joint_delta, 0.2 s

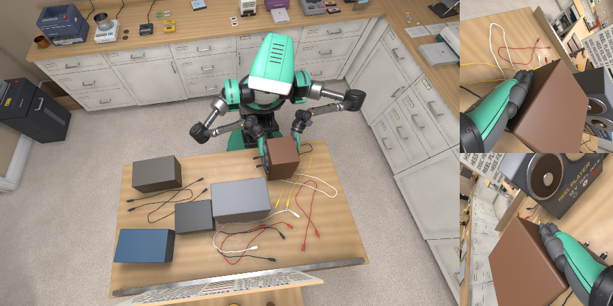R joints 97 45 -50 127 60 -79 153, 554 -15 172, 38 88 -27, 69 -47 -55, 26, tips 47 106 74, 27 142 96, 4 153 102, -18 145 98, -40 123 85. L joints 130 51 -85 127 69 -61 166, 546 -5 164, 37 -89 -27, -68 -46 57, 28, tips 49 -106 74, 27 -144 95, 4 -155 101, -17 -147 95, -40 -123 84. Torso joints 100. Base. Camera 949 -255 1110, -43 0 -90, 11 99 -5

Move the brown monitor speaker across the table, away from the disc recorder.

R508482497497501505498497t503500500i500501499m503491509r503488512l502495505 L502483503495499509489485t503502501i501504503m502508508r501498495l501502503 T501 B500508499
